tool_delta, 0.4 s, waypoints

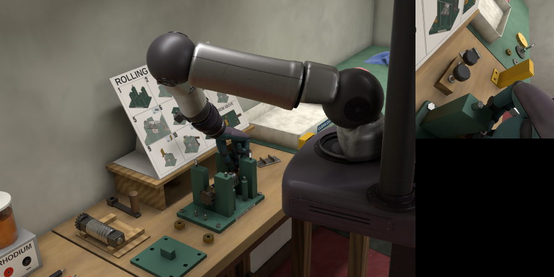R 32 699 1321, 14 98 -13, 68 0 73, 6, tips 15 36 124, 24 56 126, 6 58 125, -10 42 58, -22 41 53. Camera 798, -3 42 91, 100 6 0

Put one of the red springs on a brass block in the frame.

R500500500500500500498t500500500i500500500m500500500r500500500l500500500
